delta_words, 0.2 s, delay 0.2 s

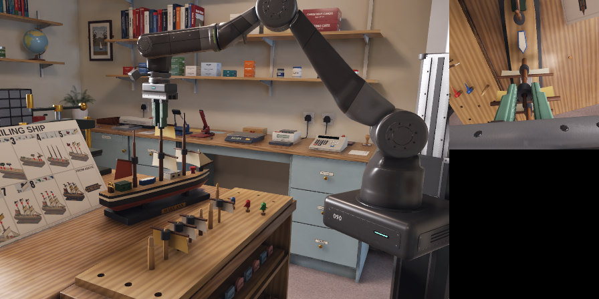R -195 130 1147, 1 100 1, -76 0 64, 20. Base. Camera 403, 0 18 98, 100 -3 0

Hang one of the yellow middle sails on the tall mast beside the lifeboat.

R down 35 close 8 B500500500
